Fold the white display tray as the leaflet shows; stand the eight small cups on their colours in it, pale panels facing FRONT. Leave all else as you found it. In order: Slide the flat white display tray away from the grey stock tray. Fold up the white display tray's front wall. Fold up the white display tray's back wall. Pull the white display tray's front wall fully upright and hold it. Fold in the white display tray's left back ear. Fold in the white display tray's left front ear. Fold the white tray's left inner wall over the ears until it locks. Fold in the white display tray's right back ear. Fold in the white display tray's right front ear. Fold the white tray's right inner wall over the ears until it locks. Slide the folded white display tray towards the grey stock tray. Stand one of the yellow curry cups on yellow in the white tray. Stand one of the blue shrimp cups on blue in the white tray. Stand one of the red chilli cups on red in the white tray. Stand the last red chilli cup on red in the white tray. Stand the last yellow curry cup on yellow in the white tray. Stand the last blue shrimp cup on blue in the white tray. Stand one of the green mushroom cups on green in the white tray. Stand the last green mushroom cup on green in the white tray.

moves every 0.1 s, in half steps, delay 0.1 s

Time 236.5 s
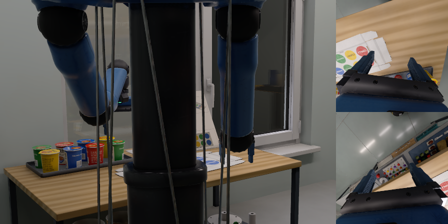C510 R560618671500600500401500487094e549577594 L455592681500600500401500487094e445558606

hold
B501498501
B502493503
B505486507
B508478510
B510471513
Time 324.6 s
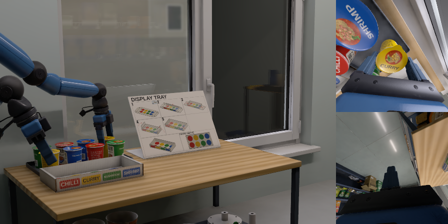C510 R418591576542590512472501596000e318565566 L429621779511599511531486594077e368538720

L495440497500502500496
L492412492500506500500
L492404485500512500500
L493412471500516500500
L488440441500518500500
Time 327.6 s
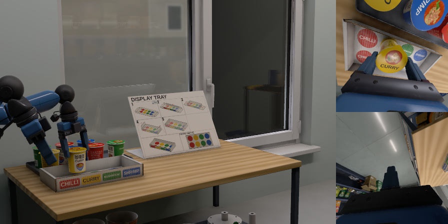C510 R418591576542590512472501596000e318565566 L410618700515599505573486567076e326570673

hold
hold
hold
L500502500498500500512
hold
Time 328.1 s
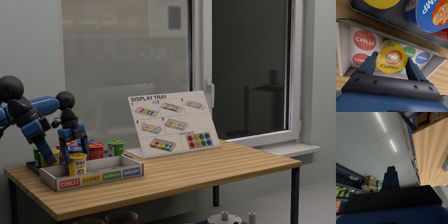C510 R418591576542590512472501596000e318565566 L411621701515599505573486567076e326570673

hold
hold
hold
hold
L498484499
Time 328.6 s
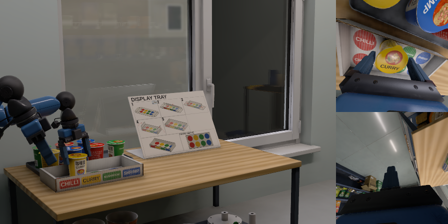C510 R418591576542590512472501596000e318565566 L411621701515599504573486567088e326570673

L493450497500498502500
L489432505499490502500
L486446528495480505500
L483472549494474508500
L481492566494472510500
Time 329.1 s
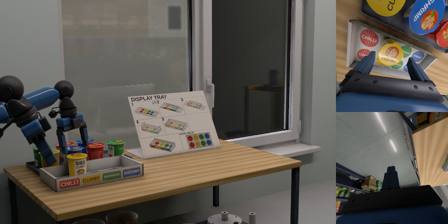C510 R417591576542590512472500596000e318565566 L408609704512599503565490575088e329570675

L479502577496470509500
L476508580496470509500
L475510578496470509500
L477512577498470509500
L480512564498476509500
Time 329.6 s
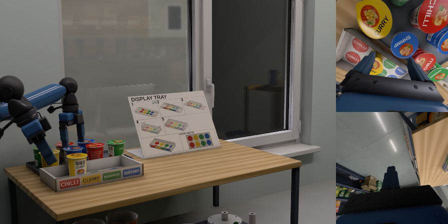C510 R418591576542590512472501596000e318565566 L403610723504600501545498589088e335568681

L489506533499488504500
hold
hold
hold
hold
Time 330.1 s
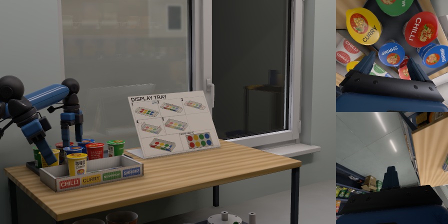C510 R418591576542590512472501596000e318565566 L400612732500600500535500594088e337567685

L500518500
L500534500
L500538500
L500534500
L500520500
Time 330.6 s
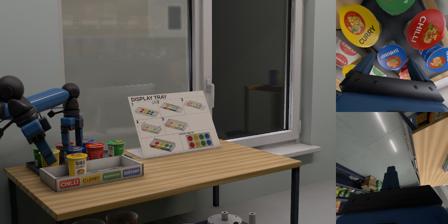C510 R418591576542590512472501596000e318565566 L400619732500600500535500594088e336567684

hold
hold
hold
L500500500
L500500500500500500488
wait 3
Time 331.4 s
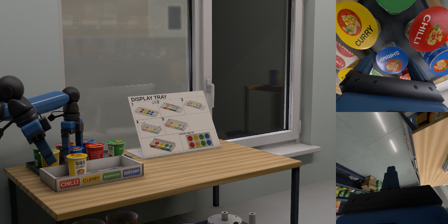C510 R418591576542590512472501596000e318565566 L400621732500600500535500594088e336567684

hold
hold
L498482499500496500496
L498450499501490498500
L498436499501482496500
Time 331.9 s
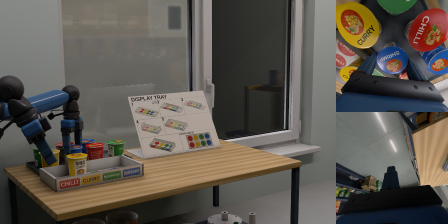C510 R418591576542590512472501596000e318565566 L400616732501600501531499595078e336568684

L497448497503474495500
L497460497503466493500
L497460497502464491500
L497460497503464493500
L501464498503464493500
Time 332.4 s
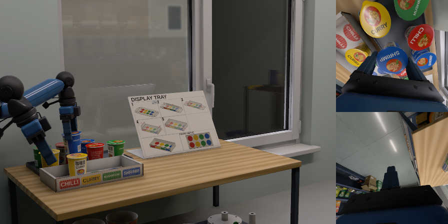C510 R418591576542590512472501596000e318565566 L399603731507600504501496600078e334568683

L509468496503464493500
L516472496501466494500
L522478497499464496500
L530484495496464499500
L537490493494464499500
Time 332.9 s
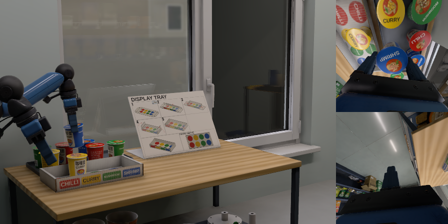C510 R418591576542590512472501596000e318565566 L403596730509599507470496595078e336568683

L542494494494464499500
L544496494494464499500
L544498494494464501500
L546498493495464503500
L546498493495466503500
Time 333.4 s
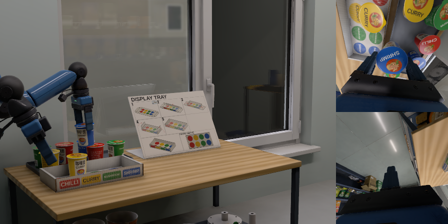C510 R418591576542590512472501596000e318565566 L417595728506600504436500577078e348564688

L546498493495464503500
L546498493495464503500
L544500496495464505500
L544500494495464505500
L546500493497464503500
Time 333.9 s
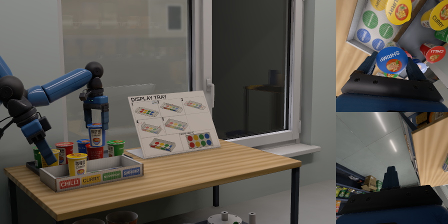C510 R418591576542590512472501596000e318565566 L429596726500600500414500550078e360558691

L546500493498464500500
L543500492500464498500
L543502492501464498500
L543502492500464500500
L543502492500464500500
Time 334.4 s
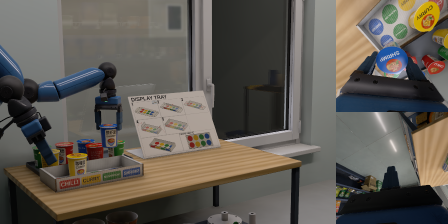C510 R418591576542590512472501596000e318565566 L442596724500600500402500517078e370551693

L534502494500472500500
hold
L502498500500498498500
hold
hold
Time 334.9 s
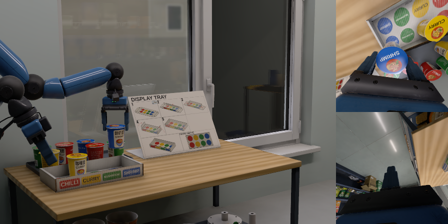C510 R418591576542590512472501596000e318565566 L446597723500600499400500505078e373549693

hold
L500542500
L502584500
L500596498
L500586500
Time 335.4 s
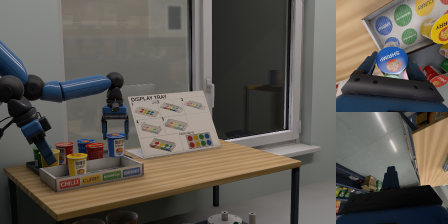C510 R418591576542590512472501596000e318565566 L446608723500600499400500505078e372549693

L498566500
L498540500
L500516500
hold
L500502500
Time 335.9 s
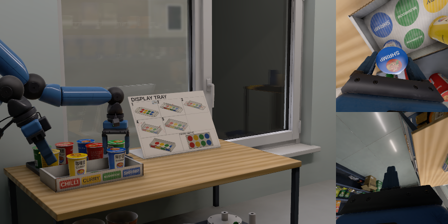C510 R417591576542590512472501596000e318565566 L446621723500600500400500505078e373548693

hold
L500502500500500500510
hold
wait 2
L500502500
hold
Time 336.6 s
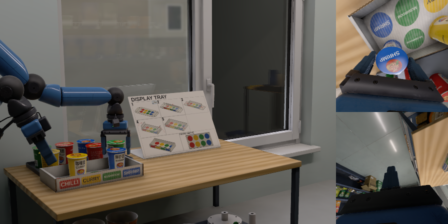C510 R418591576542590512472501596000e318565566 L446621723500600500400500505088e373548693

L498492500
L497460503500504500500
L488430509500510500500
L464444529500516500500
L438476552500520500500
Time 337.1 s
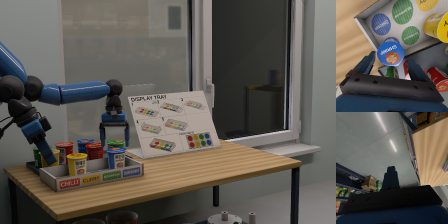C510 R418591576542590512472500596000e318565566 L442611726500600500401500512088e369551693

L424498563500522502500
L423504565500522502500
L427508564500522500500
L434510559500520500500
L459506534500512502500
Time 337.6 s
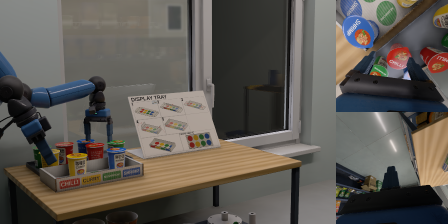C510 R418590576542590512472501596000e318565566 L423612744500600500405501532088e357557698

L486502510
L498500500
hold
L500502500
L500516500
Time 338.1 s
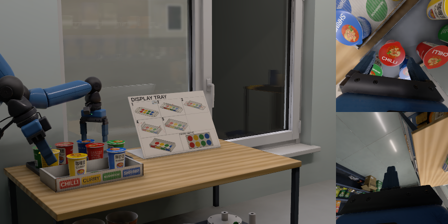C510 R418591576542590512472500596000e318565566 L421612745500600500406500534088e356557698

L500532500
L500538500
L500534500
L500520500
hold
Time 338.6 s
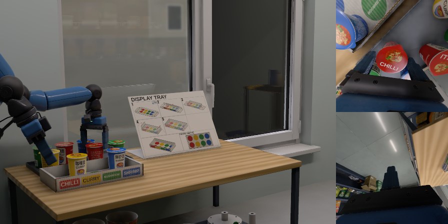C510 R418591576542590512472501596000e318565566 L421621745499600500406500534088e356557698

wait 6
L500498500500500500488
hold
hold
hold
hold
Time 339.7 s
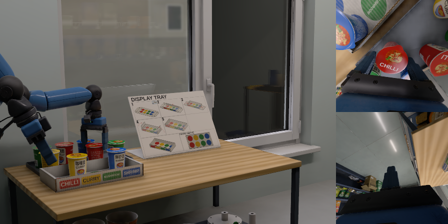C510 R418591576542590512472501596000e318565566 L421620745500600500406500534079e356557698

hold
L500482500500502500497
L500448500500508500500
L498430500500518500500
L498436499500528500500
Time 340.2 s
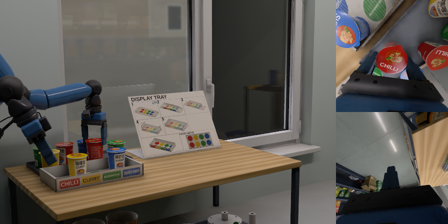C510 R418591576542590512472501596000e318565566 L421611745500600500408500540078e356557698

L499444496500534500500
L499446496500536500500
L497452488500536500500
L495462479502534500500
L490474467503534497500
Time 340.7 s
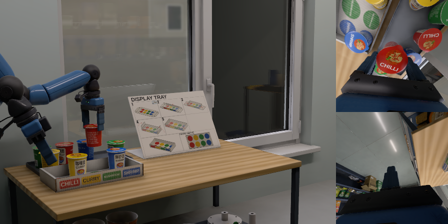C510 R418591576542590512472501596000e318565566 L420598742501600501427500568078e356558697

L488484456503536495500
L485492446503536495500
L484496442505534495500
L484498440505534495500
L484498440505534495500
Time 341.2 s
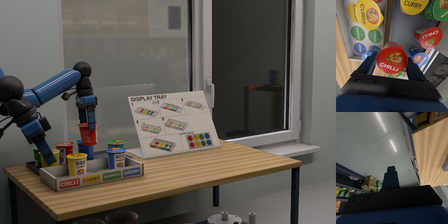C510 R418591576542590512472501596000e318565566 L416595728507600504454499589078e347564688

L484500442505534495500
L484500442503536497500
L486500440504536499500
L486500442504534499500
L484500442502534500500
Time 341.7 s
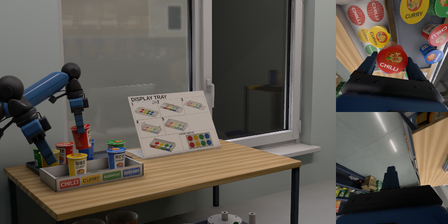C510 R418591576542590512472501596000e318565566 L412595712511599506486496599078e337568679

L486500442502536500500
L486500442502536500500
L486502442502536500500
L486502442502534500500
L487500444502534500500
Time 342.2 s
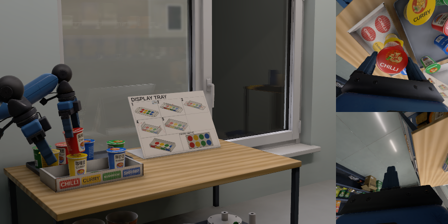C510 R418591576542590512472501596000e318565566 L407595695514599504520493598078e329570674

L487502444502536500500
L486504442502536501500
L487502444502536501500
L487502444502536500500
L487502444502536500500
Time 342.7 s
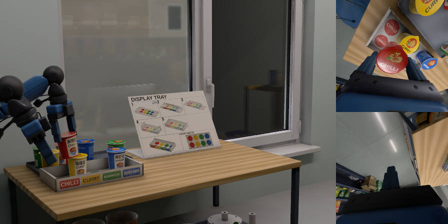C510 R418591576542590512472501596000e318565566 L404596681514599502549491587078e324570671

L486502442502536500500
L489502455500526500500
L495500481500512500500
hold
hold
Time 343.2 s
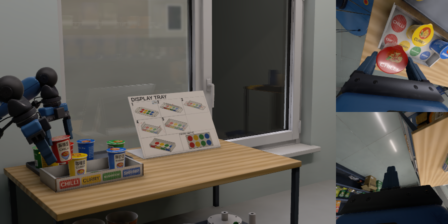C510 R418591576542590512472501596000e318565566 L401597670515599501567490573078e319570671

hold
hold
L508540500499500513500
L514580499500500525500
L512592499499500521500
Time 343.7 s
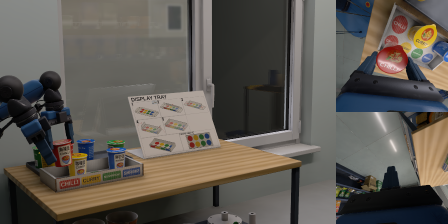C510 R417590576542590512472501596000e318565566 L403605671505600500568496573078e324570671

L506588501499500513500
L502566501
L498540500
L498518499
hold
